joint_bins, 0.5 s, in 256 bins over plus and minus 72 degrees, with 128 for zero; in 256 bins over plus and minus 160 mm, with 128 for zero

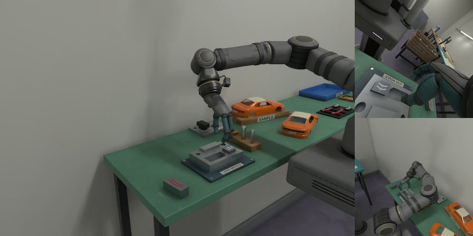R joints 16 74 85 89 -37 87 -93, 334 270 104, 1 1 -100, -95 30 0, 45, tips 13 10 104, 20 68 105, 5 68 105. Torso joints 512. Base. Camera -155 762 413, 77 -54 -35, -58 -81 -2

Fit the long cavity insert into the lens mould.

117 117 120 133 127 83 182 140 128 128 128 128 128 128 128 128 128 128 128 128 128
